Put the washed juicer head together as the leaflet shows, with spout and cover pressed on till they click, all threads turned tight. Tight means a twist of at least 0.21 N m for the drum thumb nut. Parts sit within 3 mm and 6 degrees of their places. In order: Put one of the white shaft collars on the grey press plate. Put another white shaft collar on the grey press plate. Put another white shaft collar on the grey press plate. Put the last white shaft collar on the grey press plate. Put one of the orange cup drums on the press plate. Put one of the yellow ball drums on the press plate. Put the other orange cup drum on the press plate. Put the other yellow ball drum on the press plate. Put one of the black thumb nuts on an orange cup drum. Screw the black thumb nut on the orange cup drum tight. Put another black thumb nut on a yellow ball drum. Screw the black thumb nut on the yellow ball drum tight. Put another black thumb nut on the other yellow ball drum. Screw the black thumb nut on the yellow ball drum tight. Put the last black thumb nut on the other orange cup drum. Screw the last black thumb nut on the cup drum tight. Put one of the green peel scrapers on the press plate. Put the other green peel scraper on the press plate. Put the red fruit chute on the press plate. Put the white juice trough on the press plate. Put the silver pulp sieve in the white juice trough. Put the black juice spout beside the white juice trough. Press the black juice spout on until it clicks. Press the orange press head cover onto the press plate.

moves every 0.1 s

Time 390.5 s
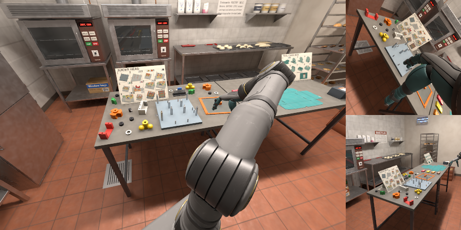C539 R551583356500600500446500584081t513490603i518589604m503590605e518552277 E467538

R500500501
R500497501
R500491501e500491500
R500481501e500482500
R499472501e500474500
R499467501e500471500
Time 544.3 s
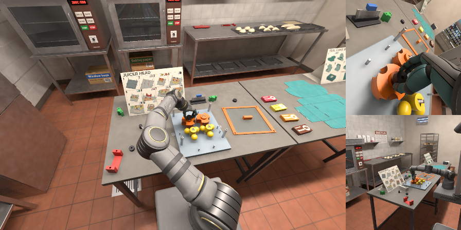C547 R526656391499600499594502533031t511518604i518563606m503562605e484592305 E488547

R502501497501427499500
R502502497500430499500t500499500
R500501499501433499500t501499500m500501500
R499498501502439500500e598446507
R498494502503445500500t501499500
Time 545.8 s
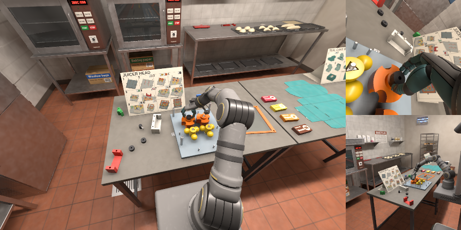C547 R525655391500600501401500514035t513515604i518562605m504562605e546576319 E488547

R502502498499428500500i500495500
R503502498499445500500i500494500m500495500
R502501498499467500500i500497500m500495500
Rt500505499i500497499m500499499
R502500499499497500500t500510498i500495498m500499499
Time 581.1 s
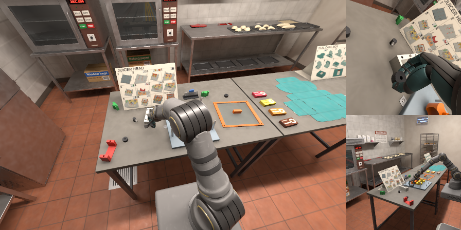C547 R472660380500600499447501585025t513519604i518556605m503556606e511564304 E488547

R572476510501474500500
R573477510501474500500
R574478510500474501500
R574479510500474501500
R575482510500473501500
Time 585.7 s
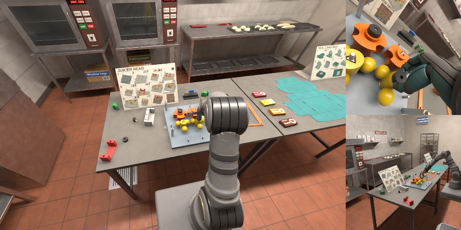C547 R541656389499600499516501599024t512520604i518556605m504556605e528559303 E488547

R501501500500546499500e419525502
R501501500500553498500
R501500501500562498500
R500499501501568498500
R500498501501571497500
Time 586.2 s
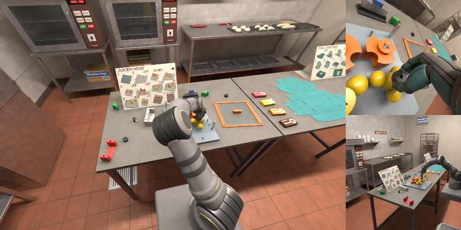C547 R542656389498600498577503564024t514520604i518557605m504555605e498574306 E488547

R500498501501571497500
R500499500500571498500
R500499500500571498500
R500499499500572498500t504514497
R500500499499572499500
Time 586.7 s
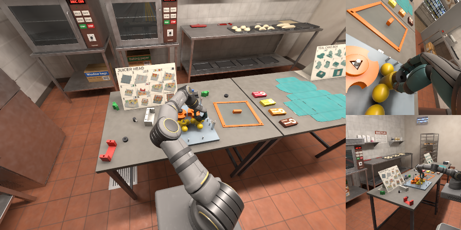C547 R542656389499600500599501483024t511519604i518556605m504556605e496596318 E488547

R500499498499564499500
R500500499499544499500
R500500499499515499500t503508499i500494499m500496499
R500500500499481500500t500501500i500499500m500499500
R500500501500453501500t499499500i500501500m500501500e451479470
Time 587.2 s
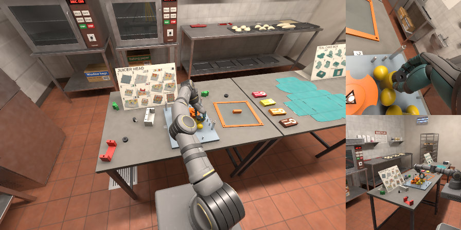C547 R541656388500600500573500432025t513519605i518557606m504557606e509603327 E488547

R500500501500436500500t499499500i500501500m500502500
R500499500500428500500t499498500i500502500m500502500
R500499500499425499500t500497500i500502500m500502500
R500499499499424499500t500496499i500505499m500505499
R500500499500424498500t501498500i500504499m500504499
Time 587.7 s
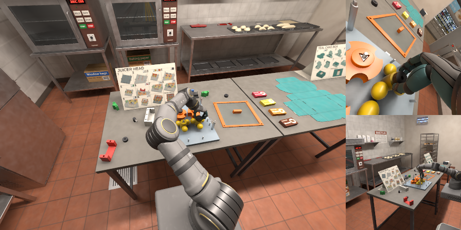C547 R542656389499600500599502516032t512516604i518561606m504561606e492588311 E488547

R500501498500425499500i500502500
R499502499500427500500
R499501499501431500500
R498498501502439500500e590452493
R498494502503448500500
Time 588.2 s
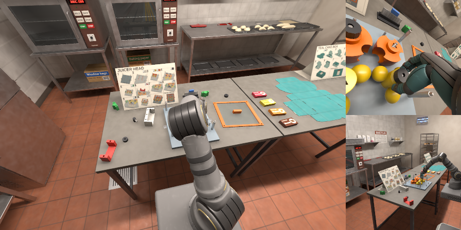C547 R541658388499600497544503590036t512516605i518565606m504564605e513564305 E488547

R498493502503454499500i500498499e580482494
R500494502502455500500i500498499m500499500e576492495
R501494502502452500500e571501498
R501495503501448501500
R500495503501441502500
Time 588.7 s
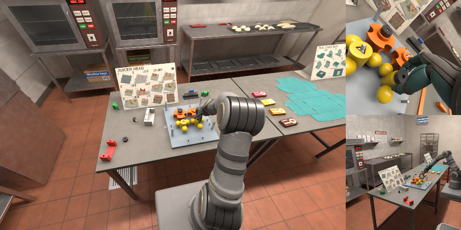C547 R541657388502600498481502598035t513515605i518563605m504563605e542560303 E488547

R500496502501434503500
R501498501501429503500
R502499500500426502500
R502500499500425502500
R502500499499425501500i500499500m500499500
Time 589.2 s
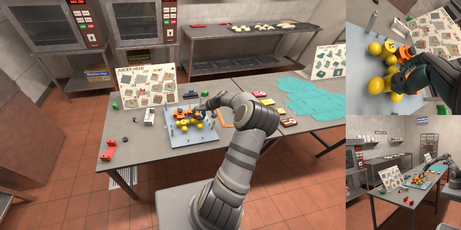C547 R540655389501600500410501543036t514514605i518563605m504563605e557572311 E488547

R503501499499425501500i500496500m500495500
R503502498499427500500t499501499
R503502497498444500500i500496500m500495500
R502502497498466500500i500496500m500495500
Rm500496500
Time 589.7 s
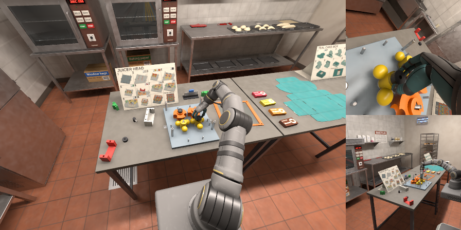C547 R541656388500600501408500460029t513515604i518558605m504557605e554593325 E488547

R501501499499496500500i500496500m500497500
R500500500500516500500t500502500i500499500m499500500
R500500501500539500500t501507500i500498499m500499499
R500499500500559500500t501511499i500495499m500498499
R500499500500570500500t501511498i500494498m500497499
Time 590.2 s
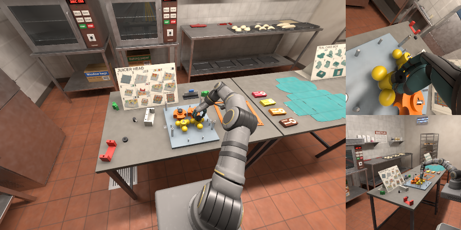C547 R541656389500600500401500485025t512518604i518556605m503555605e557586321 E488547

R500499499500574500500t502512498i499493498m500497499e499440458
R500499499500575500500
R500499499500576500500
R500500499500575500500
R500500499500571500500
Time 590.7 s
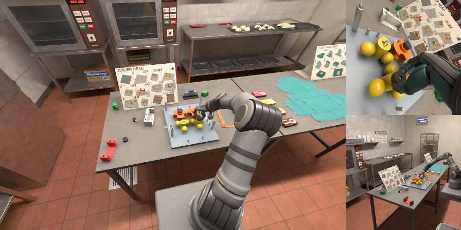C547 R541656389501600500434501575024t511518604i517555605m503554604e553566306 E488547

R500500499500565500500t504512498
R500500499500559500500
R499500499501552500500
R499500500501547500500e430499500
R499500500501544500500
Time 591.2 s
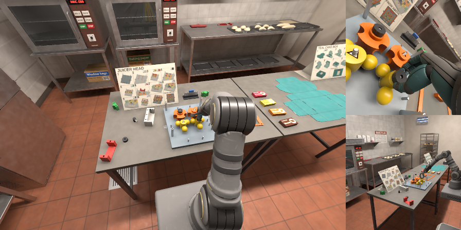C547 R541656388500600499508501600024t512520604i517557605m503555605e532559303 E488547

R499501501500546500500t504508498i500491498e418519502
R499500501500553499500
R499499501500561498500e404553504
R498496502501568497500
R498496502501572496500t500509498
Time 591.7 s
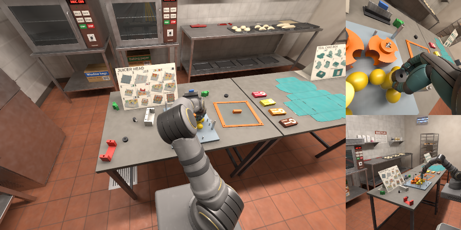C547 R542657388497600498572503569023t514519604i518557605m503554604e500572305 E488547

R498496502501574496500
R498497502500575497500
R498497501500575497500
R498498500499575498500t504511498i500494498
R498498500499575498500
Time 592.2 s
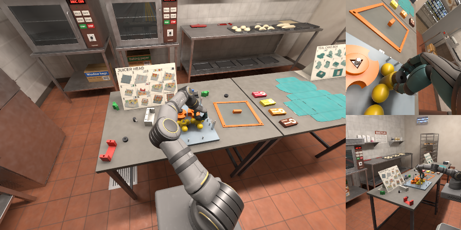C547 R542656389499600501597501476024t510518604i518556605m503555605e495596318 E488547

R498498500499566499500
R499498499498545499500
R500498499498524500500t506509498i499492498m501495498
hold
hold
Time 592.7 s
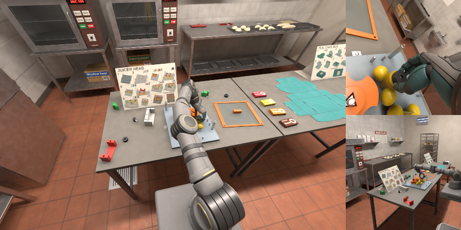C547 R542656388500600500567500426024t511519604i518557605m503556605e512604328 E488547

hold
hold
R500499501t503506499i500495499m500498499
R500499501500496499500t500501500i500499500m500499500
R500499502500477499500t500499500i500501500m500501500
R499499502500455500500t500498500i500502500m500502500
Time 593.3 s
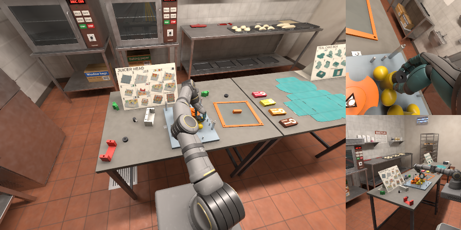C547 R542656388500600501570501428026t511518604i518557605m503556605e510604328 E488547

R499499501499437500500t501498500i500502500m500502500e439472459
R498499500499428499500t501497500i500503500m500502500
R498499499499425498500t500498500
R498499498499424498500t500499500m501501499
R498500498499424498500i500501500m500503500
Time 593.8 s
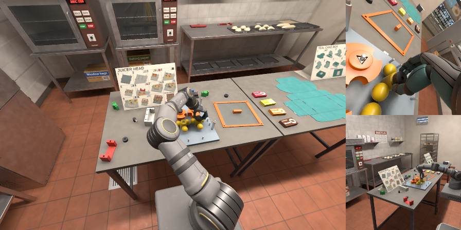C547 R542656389498600500600501509032t512515604i518561605m503560605e492590312 E488547

R499501497500424499500t501500500i500502500m500503500
R499502498500426499500
R499502498501429500500
R499499500502437499500m500501500
R498495501502446500500e590462493
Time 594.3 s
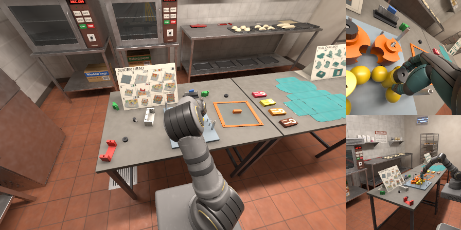C547 R542658388499600497549503587036t513515604i518565605m503563605e511565305 E488547

R498493502503453500500e583478493
R499493502502456500500i500497500e577489494
R500494502502454500500i500497500e573498496
R501495502501451500500i500497500
R501496502501446501500
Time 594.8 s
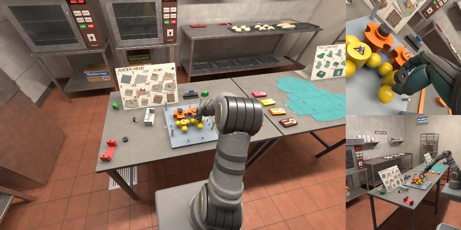C547 R541657388501600498487502599035t513515604i518562605m503563605e540559303 E488547

R501497502501438502500i500501500
R501497502501432502500i500501500
R501498501500427502500
R502499500500426502500
R503501499499425502500
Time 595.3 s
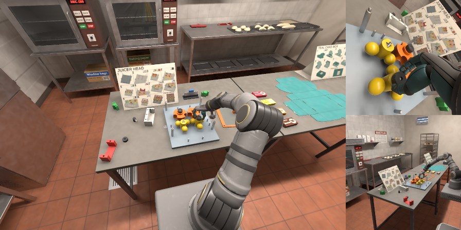C547 R540655389501600500414501552035t513515604i518563605m503563605e557570310 E488547

R503501499499426501500i500496500m500496500
R503502499499426500500i500495500m500495500
R503501498499434500500i500495500m500495500
R502501498499455500500i500495500m500495500
Ri500499500m500495500
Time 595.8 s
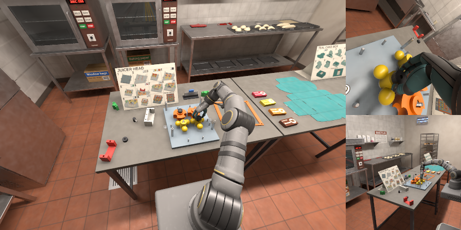C547 R541656388500600500407500463030t513515604i518559606m503558605e556593325 E488547

Rt500502500i500498499m500500499
R501500499500506500500t500507499i500496498m500500499
R501499500500528500500t501511498i500493498m500498499
R500499500500550500500t501512498i500491498m500497499
R500498500500566500500m500496499
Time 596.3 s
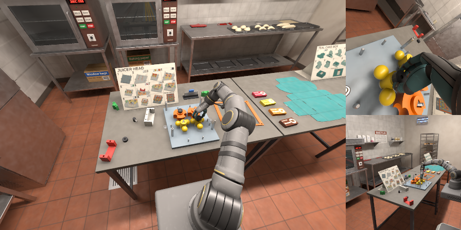C547 R541656388500600500403500476025t512520604i518557605m503557605e557589323 E488547

R500498499500573500500t501511498i499490498m500496499
R500499499500575500500m501496499
R500499499500575500500t502513498
R501499499500575500500
R501499499500573500500
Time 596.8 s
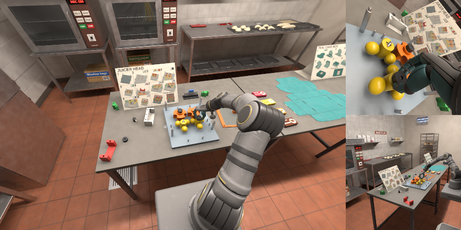C547 R541656388500600500427501568024t511519604i518555605m504555605e557568307 E488547

R501500499500567500500
R501500499500561500500
R500500499500555500500t505512497i499490497m500495499
R500500499501549500500
R500500500501544500500e426501501
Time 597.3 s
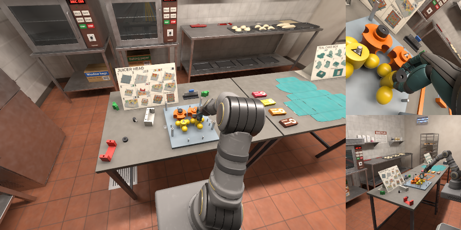C547 R541656388500600498494502600023t512521604i518557605m504557605e536559303 E488547

R499500500501542499500e424510502
R499501500500547499500
R500500500499555498500e405540503
R499498501500563498500
R499497502500569497500t501510498
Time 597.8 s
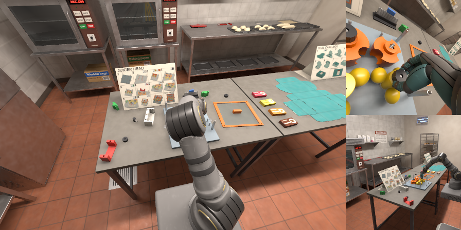C547 R542657388497600498563503578023t515521604i518558605m503555605e505568305 E488547

R498497502500573497500
R498497502500574497500
R498498501500575497500
R499498501499575497500
R499499500499575498500
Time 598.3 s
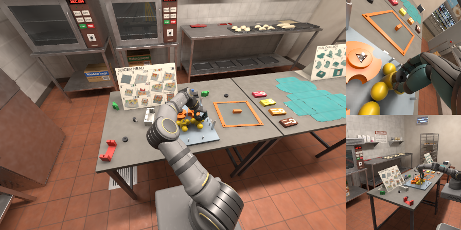C547 R542656389498600501599502490024t512519604i518556605m503555605e494593315 E488547

R499499500499574498500
R499499500498560499500
R499499499498538499500
R499499500498505500500t503505499i500495499m500498499
R499499500499471500500t500499500i500499500m500499500
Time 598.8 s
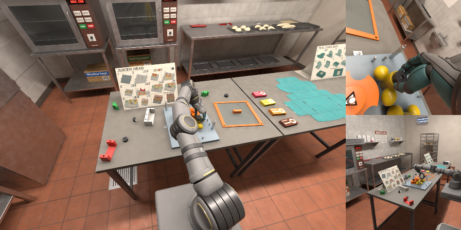C547 R542656388500600500569500428024t511520604i518557605m503556605e511604328 E488547

R499499501500446500500t500499500i500501500m500501500e444476465
R499499500500431499500t500498500i500501500m500502500
R499499500499426499500t500497500i500502500m500502500
R499499499499424498500t500496500i500503500m500503500
R499499498499423498500t501497500i500504499m501505499
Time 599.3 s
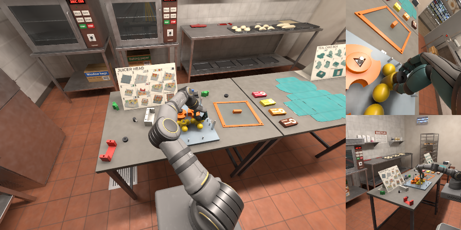C547 R542656389498600501600502501030t511517604i518560606m503560606e492591313 E488547

R499500498499423498500m501504499
R499501497500425499500t502500500i500502500
R499502498500428500500
R498500499501433500500
R498497501502442499500e591456494
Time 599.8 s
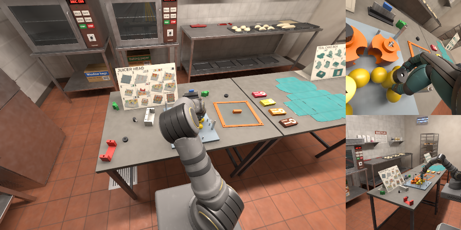C547 R542658388499600497554503584036t513515604i518565606m504564605e508566305 E488547

R498494502503450499500i500498500
R498493502503456500500e579485494
R500494502502456500500i500496499m500498500e575495495
R500495502501453501500e569503497
R501495502501450501500i500497499
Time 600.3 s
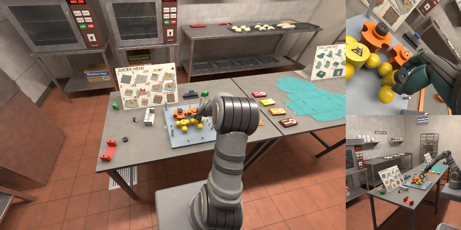C547 R541657388501600498493502600035t513515604i518563605m504563605e539559303 E488547

R501496502501443502500i500499500
R501496502501436502500i500501500
R501498502501430502500m500501500
R502499501500427502500
R503500500499425502500
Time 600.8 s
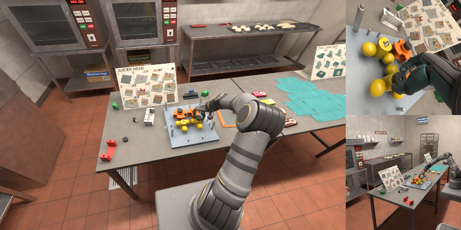C547 R540656388501600500420501560035t513515604i518563605m504563605e557569308 E488547

R503501499499425501500m500499500
R503501499499425501500i500494500m500493500
R503502499499427500500t500501500i500497501m500497500
R503501498499444500500t500506499i500498500m500499500
Rt500504500i500499500m500498500
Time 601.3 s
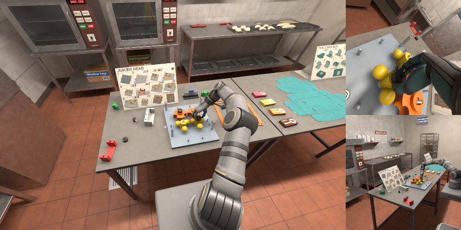C547 R541656388500600501406500467031t513516604i518560605m504560605e557592324 E488547

Rt500504500i500495500m500495500
R500500499499495500500t500503500i500496500
Rt500501500i499500500m499500500
Rt500506499i500498499m500499499
Rt501511498i500494499m500498499
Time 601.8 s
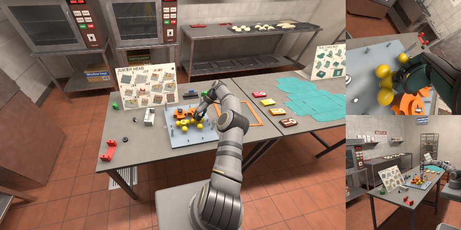C547 R541656388500600500411500455027t513519604i517559605m503558605e554596326 E488547

R500500500500502500500t501513497i500492498m501496499
R500500500500518500500t500508498i500495499m500497499
R500500500500540500500t500509498i500494498m500496499
R499499500500559500500
R499499499500570500500
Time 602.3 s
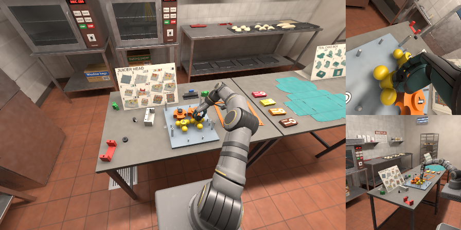C547 R541656388500600500401500485024t512520604i518558605m503557605e559587321 E488547

R499499499500574500500
R499500499500575500500
R500500499500575500500t502512497i499495499
R500500499500574500500t503513497i499494499
R500500499500569499500t504515497
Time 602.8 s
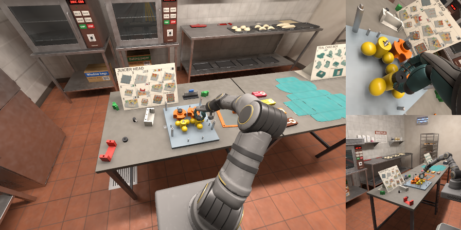C547 R541656388500600499434501575024t511520604i518557605m503556605e556566306 E488547

R500501499500562499500t504514497i499493499
R500501500500556499500i499492498m501496499
R500501500501550500500
R499501500501546500500
R499501500501542499500e425505502
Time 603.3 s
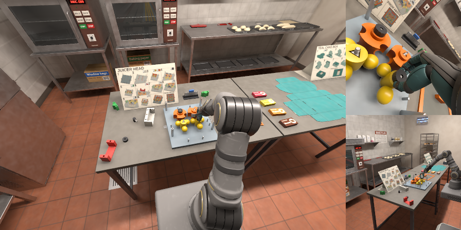C547 R541657388499600499506501600023t513522604i518559605m504557605e535559303 E488547

R499501501500543499500
R499501501499550498500e410530503
R500500501499558498500
R499498502500566497500
R499498502501571496500
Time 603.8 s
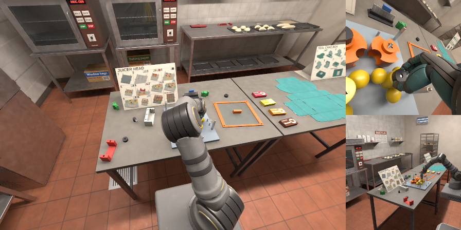C547 R542657388497600498568503573023t514522604i518559605m504557605e503570305 E488547

R499497503501573496500t500511497
R499498502500574497500
R499499502499574497500
R499499501499574498500
R500499500498575498500t504514497
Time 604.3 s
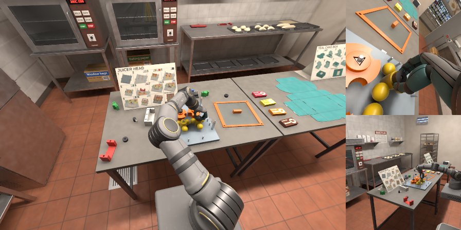C547 R542656389498600501598502482024t510520604i517557605m504557605e495594317 E488547

R500499500498571499500
R500499499498552499500
R500500499498526499500t504509498i500494499m500496499
R499500499498490499500t501503500i500498500m500498500
R499500500499459500500t500499500i500500499m500501500e456483475
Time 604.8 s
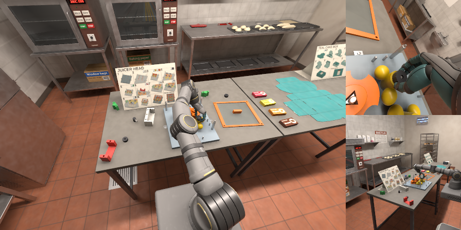C547 R542656389500600501570501429025t510521604i517558605m503558606e510603328 E488547

R499499500499438500500t500498500i500501500
R499499500499427499500t500498500i500501500m500502500
R499499499499423498500t500497500i500502500m500502500
R498500498499422498500t500497500i500503500m500503500
R498501497499422498500
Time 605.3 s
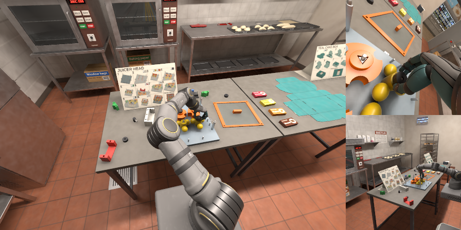C547 R542656389498600501599502510032t510517604i517561605m503561606e492589312 E488547

R498501497499423498500t500498500i500501500
R499502497500427498500t500499500m500501499
R498501498501432499500t501500500i500501500
R498499500502439499500t502500500e586450493
R498496501502447500500
